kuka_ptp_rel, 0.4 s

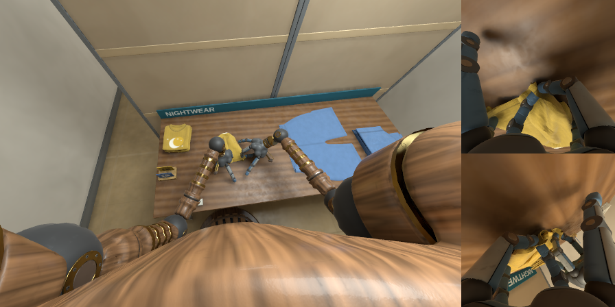R joints 89 31 -107 92 74 -73 -83, 523 -166 45, 0 71 -71, 0 71 71, 0, tips 0 -12 176, 124 0 174, 0 8 173, -115 0 177. L joints -7 3 -25 96 5 -93 -37, 502 -37 18, 4 -11 -99, -34 93 -12, 0, tips 0 12 171, 136 0 165, 0 -8 169, -136 0 165. Torso joints 545. Base. Camera 97 -13 969, 44 -7 -89, -16 -99 0

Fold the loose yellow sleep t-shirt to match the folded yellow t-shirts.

R: GRIP(0.3)
L: PTP_REL {A1 -0.10, A2 0.00, A3 -0.05, A4 -0.12, A5 0.20, A6 0.69, A7 0.15}
L: GRIP(0.0)
L: SET_thumb({thumb_x 0.0, thumb_y -2.1, thumb_z 0.6})
L: SET_index({index_x -8.8, index_y 0.0, index_z 4.5})
L: SET_middle({middle_x 0.0, middle_y 1.6, middle_z 1.8})
L: SET_ring({ring_x 9.8, ring_y 0.0, ring_z 5.5})
